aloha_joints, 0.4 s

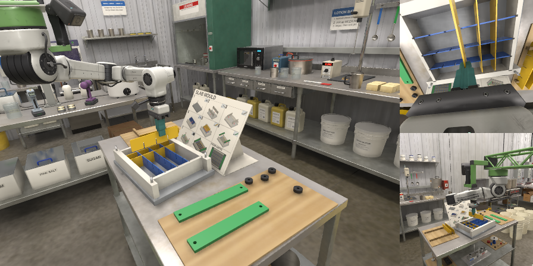R joints -51 78 96 117 -78 -91 -72, 690 -54 166, -2 0 -100, -11 99 0, 2. Torso joints 526. Base. Camera 385 -888 526, 46 79 -39, 85 -53 -7
[-0.895, 1.356, 1.669, 2.034, -1.358, -1.585, -1.262, 0.02, 0.526, 0.000, 0.000, 0.000]

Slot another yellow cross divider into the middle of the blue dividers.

[-0.896, 1.348, 1.702, 2.026, -1.330, -1.557, -1.263, 0.00, 0.526, 0.000, 0.000, 0.000]
